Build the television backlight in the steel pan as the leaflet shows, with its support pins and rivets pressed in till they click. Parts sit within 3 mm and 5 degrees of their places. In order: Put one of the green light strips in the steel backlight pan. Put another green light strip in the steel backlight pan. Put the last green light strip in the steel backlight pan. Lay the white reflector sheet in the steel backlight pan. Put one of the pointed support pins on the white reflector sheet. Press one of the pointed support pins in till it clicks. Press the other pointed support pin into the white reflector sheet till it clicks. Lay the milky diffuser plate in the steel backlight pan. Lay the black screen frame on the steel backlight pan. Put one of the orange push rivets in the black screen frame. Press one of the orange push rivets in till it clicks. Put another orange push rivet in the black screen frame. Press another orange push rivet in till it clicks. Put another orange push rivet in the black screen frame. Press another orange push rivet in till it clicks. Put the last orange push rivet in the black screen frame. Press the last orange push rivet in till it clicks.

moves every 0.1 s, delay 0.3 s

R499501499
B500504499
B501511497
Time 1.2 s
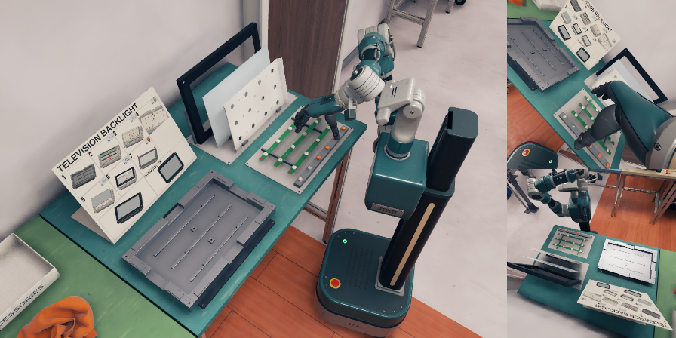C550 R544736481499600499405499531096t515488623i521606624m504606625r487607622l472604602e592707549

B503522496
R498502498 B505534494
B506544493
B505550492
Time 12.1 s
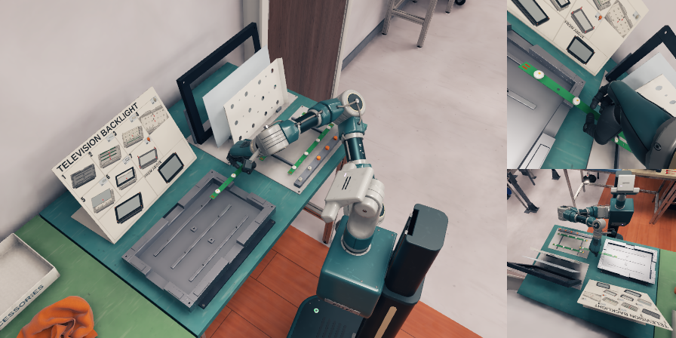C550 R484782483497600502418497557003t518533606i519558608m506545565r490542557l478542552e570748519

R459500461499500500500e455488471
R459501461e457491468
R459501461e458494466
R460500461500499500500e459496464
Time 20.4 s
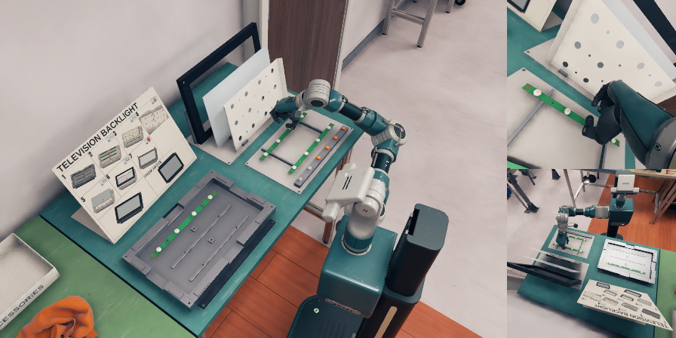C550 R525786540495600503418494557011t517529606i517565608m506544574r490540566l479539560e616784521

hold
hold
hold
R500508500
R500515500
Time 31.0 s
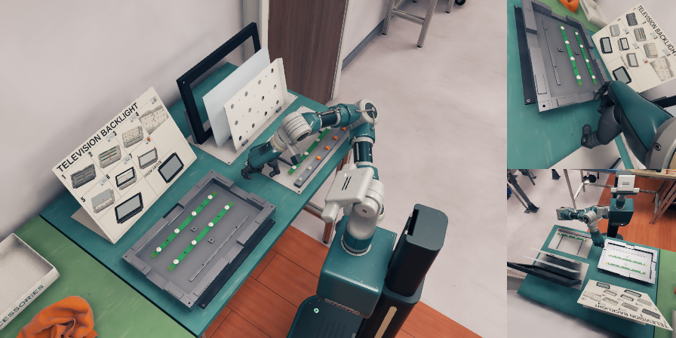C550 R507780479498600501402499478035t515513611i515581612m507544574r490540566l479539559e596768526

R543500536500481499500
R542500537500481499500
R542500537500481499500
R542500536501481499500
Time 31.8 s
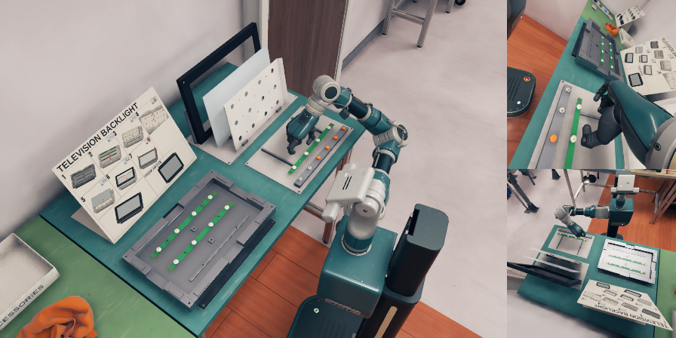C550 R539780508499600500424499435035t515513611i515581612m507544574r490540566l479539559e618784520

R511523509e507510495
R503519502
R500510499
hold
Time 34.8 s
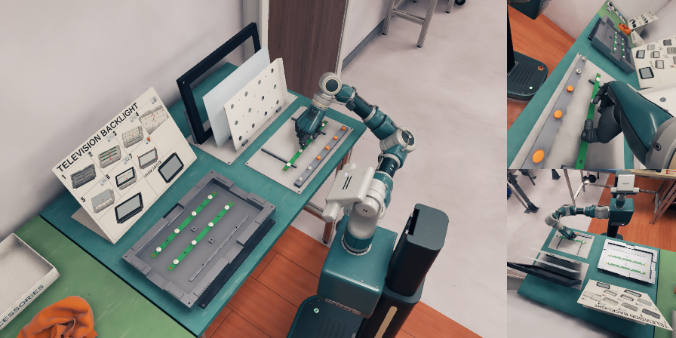C550 R547793526499600500430500429019t517523606i517570608m507544574r490540566l479539559e623788517

R499499500500520501500t499500500i500498500m499500500r499500500l500499500
R499499500500520501500t500503500m500500501r500500501
R499499500500520501500t501504500r500500501
R499500500500520501500t500501499i500498499m501500500l501500500
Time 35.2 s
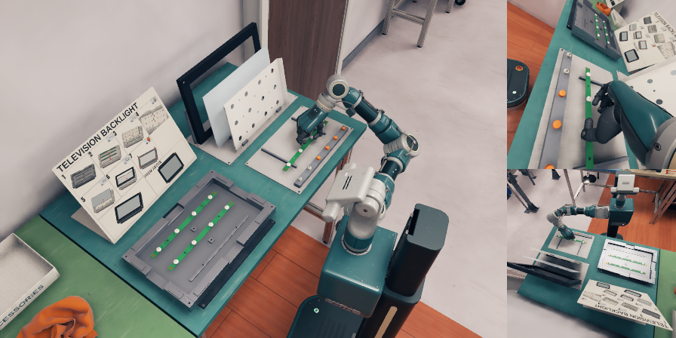C550 R547792526498600500413498451017t517523606i517566607m507544573r490540565l478539559e627791515

R499500500500520501500t500503499i500495499m500500497r500500497l501501498
R498500501500520501500t500499500i500499500m499500500r499500500l500501500
R498499501501520501500t500502500i500499500m499500500r500500499l500501500
R499499500500519501500t500500501i499503501m500500502r500500502l500500501e503504497
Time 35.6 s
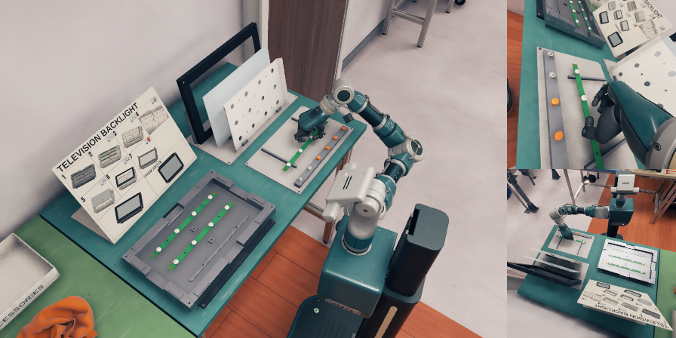C550 R546792527497600500402497481011t517527606i518564607m507543573r490540565l479539559e631794511

R499499500500519501500
R498500500500520500500i500502500r500500501
R498500500501520500500
R499499500501520501500
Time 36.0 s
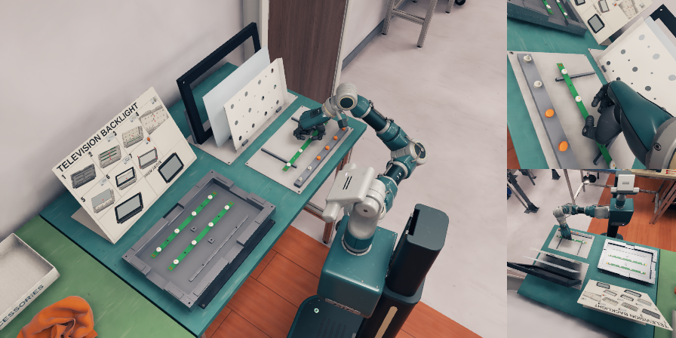C550 R546792527496600501400496506010t517528606i518565608m506543574r490540566l479539559e633795510

R499499500500520501500
R499499501500519501500e498501502
R498500501500518501500
R498500500500515501500
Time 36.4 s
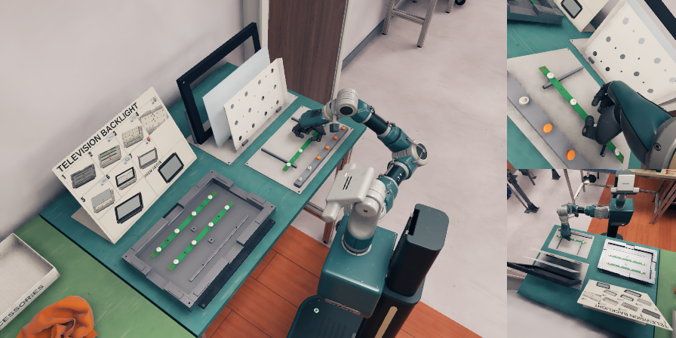C550 R545791528495600503407495537011t517528607i518566607m506543574r490540566l479539559e634795509

R499500499500511500500
hold
hold
hold
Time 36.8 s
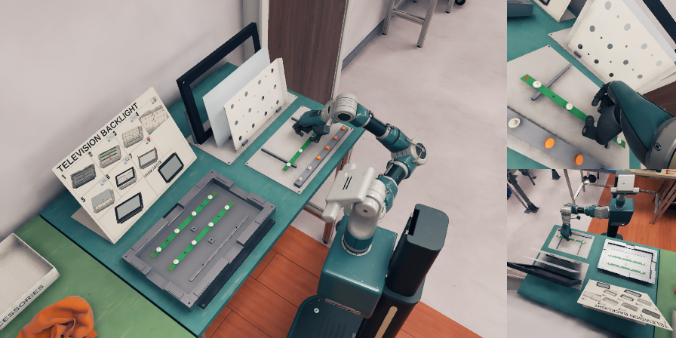C550 R544791529495600503416494555011t517528607i518566607m506543574r490540566l479539559e633794510

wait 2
R500508499
R500515499
R501519499500499500500
R501518499
R500516499
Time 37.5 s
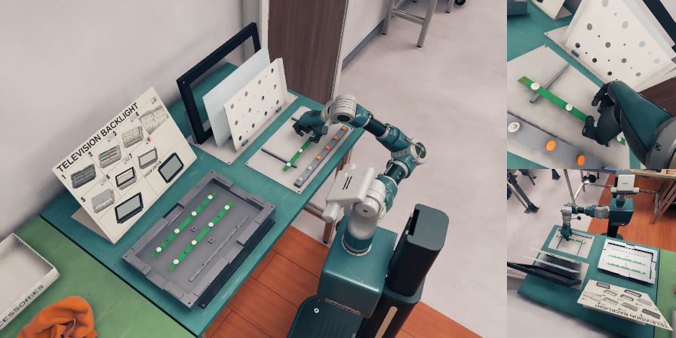C550 R544792529495600503418494557011t517528607i518566607m506543574r490540566l479539559e634795509

R500512499
R500507499
R500503499
hold
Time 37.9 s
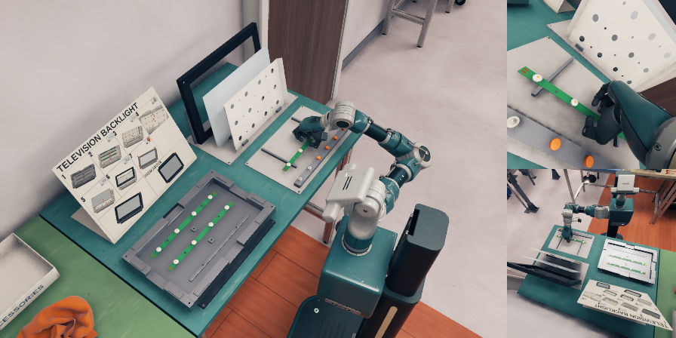C550 R545798529495600503417494556011t517528607i518566607m506543574r490540566l479539559e637796507

hold
Rt501503500i500498501
Rt500505500i500496501
Ri500495500
Rt500503500i501494500
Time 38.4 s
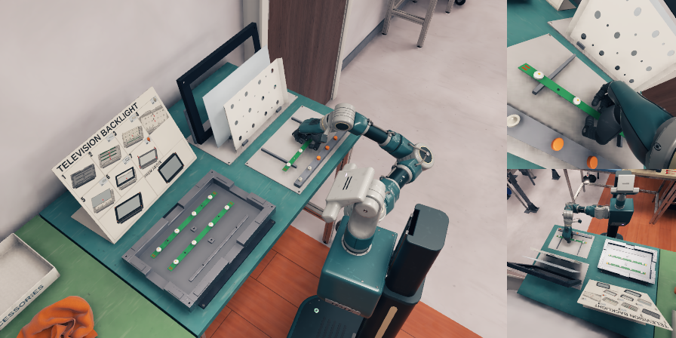C550 R545800529495600503417494556011t517528607i518566607m506543574r490540566l479539559e638796506

Ri501494500
Rt500497499i500499499
Rt500500498i500498498m500500498r500500499l500500499
Rt500502498i500498498m500500497r500500497l500500497
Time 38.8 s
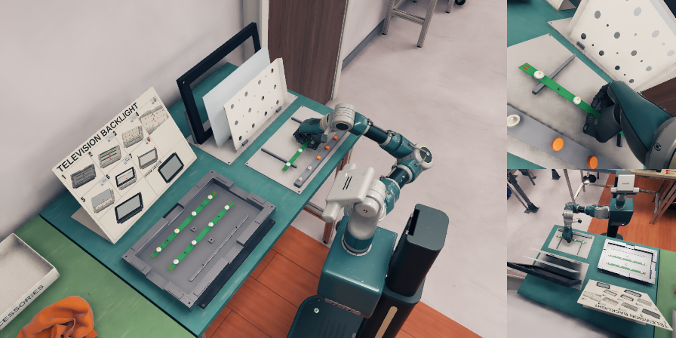C550 R545800529495600503417494556004t517533607i518561609m506543574r490540566l479539559e638796506

Rt501504499i501496499m500500497l501500497
Ri501496499m500500497r500500497
Rm500500497r500500497l501501498
Rm500500497l500500498
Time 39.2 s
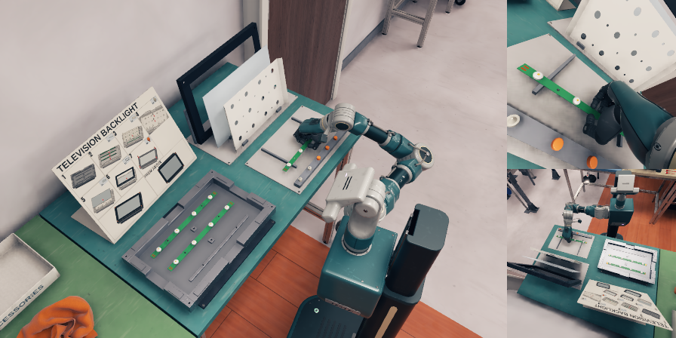C550 R545800529495600503417494556004t517532605i518559607m506543572r490540564l478539557e638796506

Ri500496498m500500497r500500497l500500498
R499500499t500502499m500500497l500500498
R499492500
R499481499m500501498r500501498l500501499
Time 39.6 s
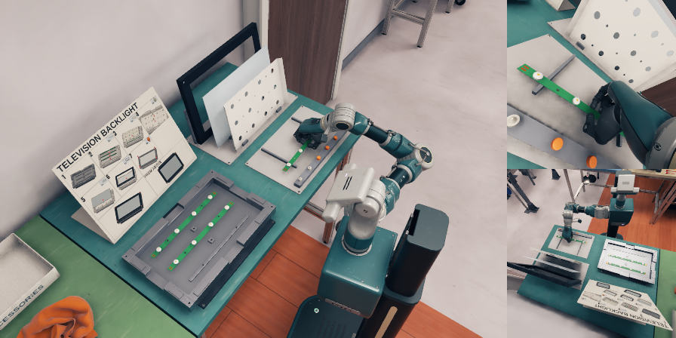C550 R545800529495600503417494556003t518533606i519559608m507544568r490540561l479540555e638796506

R499468498e482492516
R497462494
R488467482500500499500m500500499r499502499l500501499
R478478469
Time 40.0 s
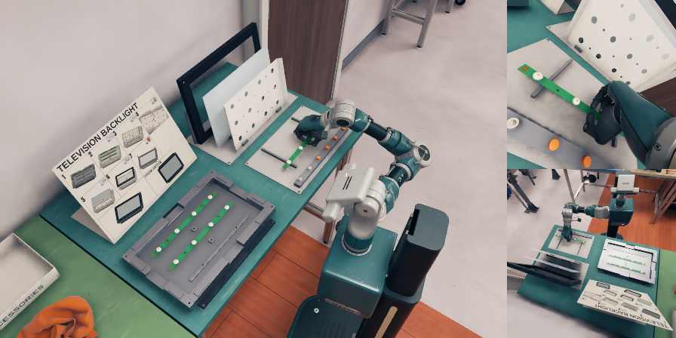C550 R544795529495600503417494556003t518534606i518558608m507544565r490540558l479540553e636795507

R471490459
R469497456500500499500
R468501455
R468501454499500499500
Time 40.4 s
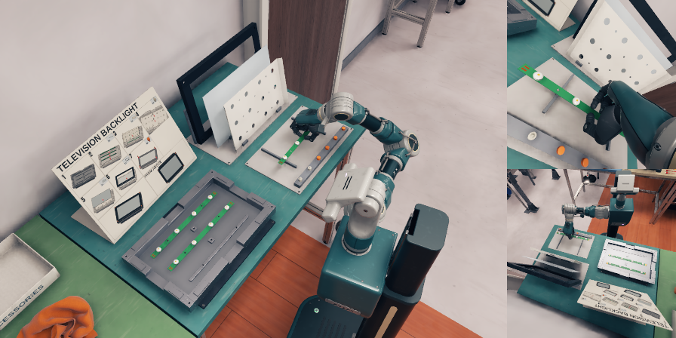C550 R539783520496600503417495556003t518534606i518558608m507544564r490542557l478542552e626789515

R468501454
R468500454e451471512
R468500454e450468508
R469500455499500499500e447467503
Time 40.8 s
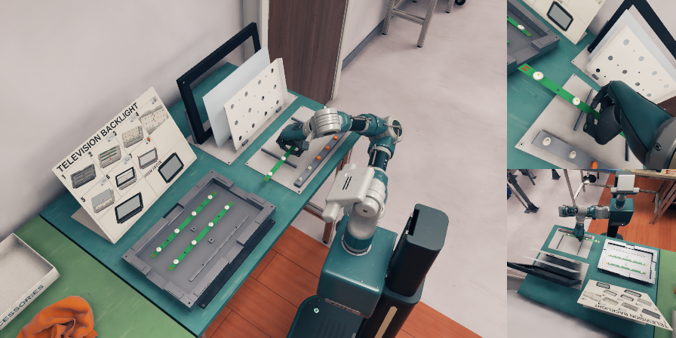C550 R526783502497600503417496556003t518534606i518558607m507544564r490542557l478542552e611779523

R469501454e444469499
R469501454e442470493
R469500454e442471488
R469500454499500500500e444471482
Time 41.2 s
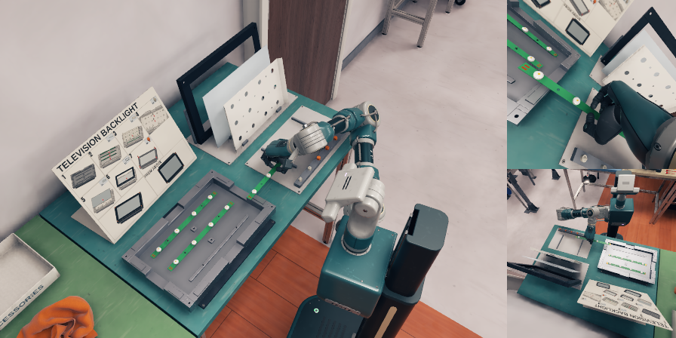C550 R513782483498600502417497556002t518534606i518558607m507544564r490542557l478542552e590766526

R469500454e451467477
R469500455e454468471
R469500455500500500500e455473470
R468501454499500499500
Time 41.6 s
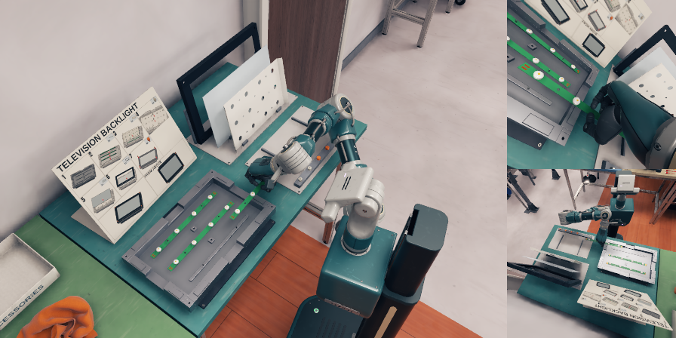C550 R500783464499600501417499556002t518534606i518558607m507544564r490542557l478542552e565754521

R468501454
R469501454
R469500454500500500500
R470502456e466491461
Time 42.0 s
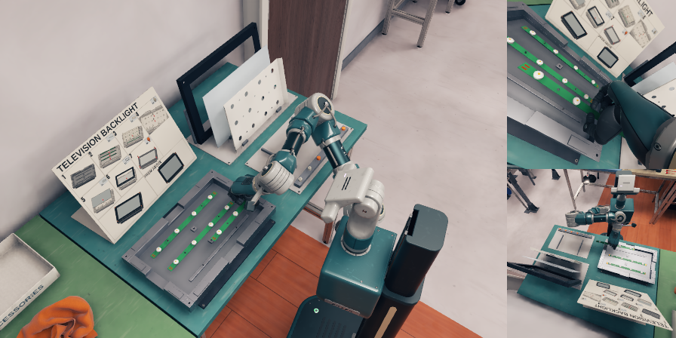C550 R487782446500600500417500556002t518534606i518558607m507544564r490542557l478542552e546743508

R475511463499500500500e472497468
R483521473e479503478
R491526486t499503499i501495498
R497524495
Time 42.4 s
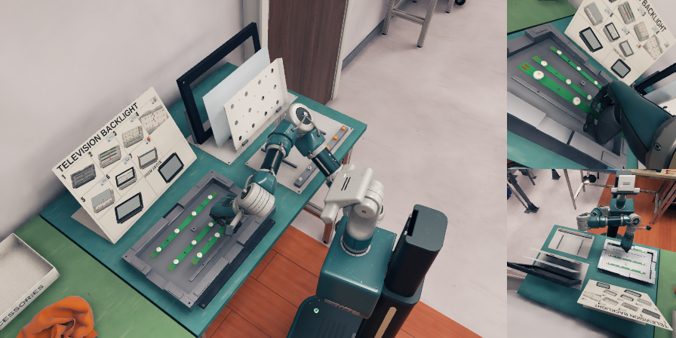C550 R475783428501600500417501556002t518534606i518558607m507544564r490542557l478542552e529739492

R501514499
R502506499
hold
R500501499
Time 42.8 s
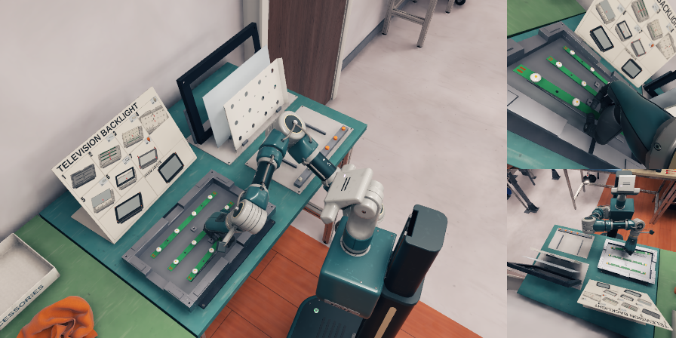C550 R471792423501600500417501556002t517534606i519557608m507544564r490542557l478542552e522741486

hold
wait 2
R500504499500503500500
R500507500501505500500
R500510500501507499500
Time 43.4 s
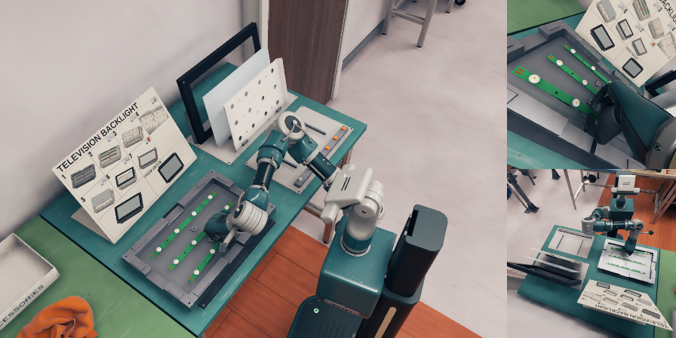C550 R471793423501600499417501556002t517534606i519557608m507544564r490542557l478542552e522742487

R500510499501506499500
R500511499500504500500
R500510499
R501507499
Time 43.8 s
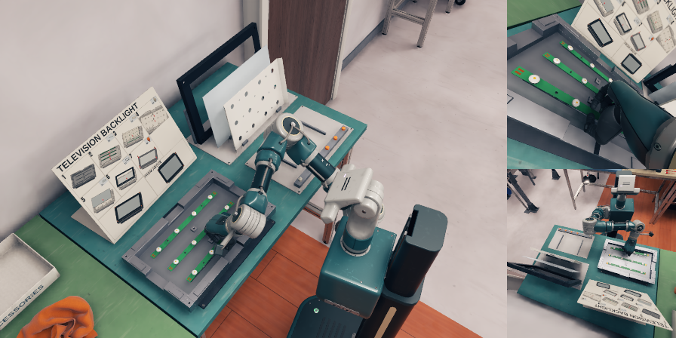C550 R471795423502600500422501562002t517534606i519557608m507544564r490542557l478542552e520742485

hold
hold
hold
hold
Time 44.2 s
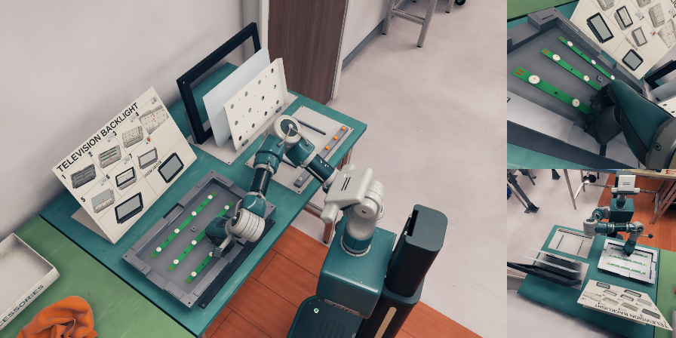C550 R471798423501600500423501564002t517534606i519557608m507544564r490542557l478542552e519743485

Rt500502499i500498499
Rt499500500i500499500
Rt500499500i500501500
Rt500498500i500502500
Rt500497500i500503500
Rt500495501i499503500
Rt500493501i499505500m500499504r500498502l500499502
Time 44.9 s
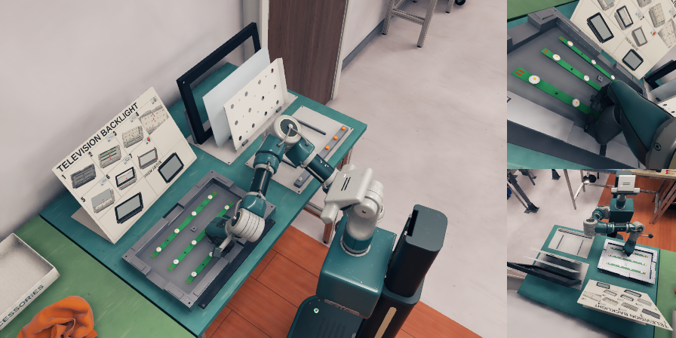C550 R471798423501600500423501564002t517534606i518558608m507544564r490542557l478542552e519744485

R501502499501500500500t501493501m500500506r500499504l501498505
Rt501494501i500503500m500499507
Rm500500505r500500502l500500503
Rm500500504r500500502l500500502
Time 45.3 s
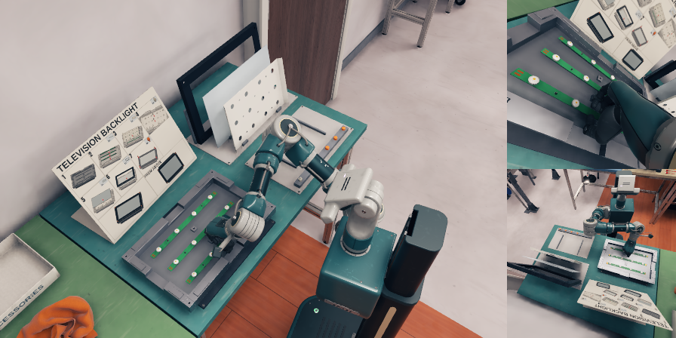C550 R471798423501600499423502564007t517530606i518562608m507544565r490542558l478541552e519744485

hold
R501500498r500500502l500500502
R501495498r500500502
R500490498r500500502l501500501
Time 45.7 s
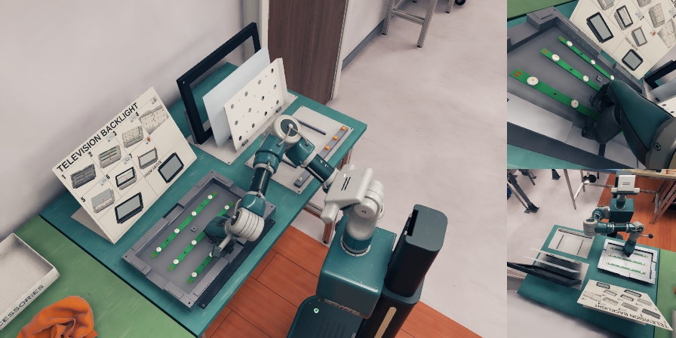C550 R471798424502600500423502564012t517527606i518565608m507543573r490541562l478540557e519743485

R500488498t500503500
R501491499r500499501l501499501
Rt500504499r500499501
hold
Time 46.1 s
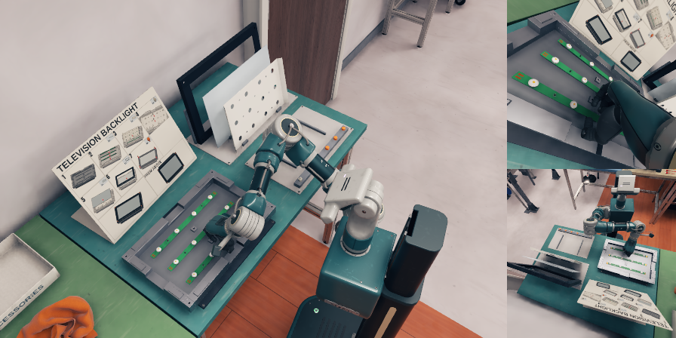C550 R471795423502600500423501564014t517525607i518565608m507544574r490541565l478540559e520743484

hold
hold
R500498499
R500494499e501491500
R500490499e501486500
